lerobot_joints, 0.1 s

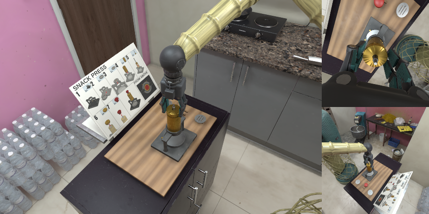R joints 126 42 46 105 112 68 146, 736 -239 259, 0 0 -100, -99 14 0, 57. Torso joints 754. Camera 612 356 901, 20 -66 -72, -97 -23 -5
{"j1.pos": 126.3, "j2.pos": 42.0, "j3.pos": 45.9, "j4.pos": 105.1, "j5.pos": 112.2, "j6.pos": 67.7, "j7.pos": 146.2, "grip.pos": 51, "t1.pos": 754.0}

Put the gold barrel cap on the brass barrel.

{"j1.pos": 126.7, "j2.pos": 41.9, "j3.pos": 45.5, "j4.pos": 105.5, "j5.pos": 112.3, "j6.pos": 66.9, "j7.pos": 150.0, "grip.pos": 38, "t1.pos": 753.9}
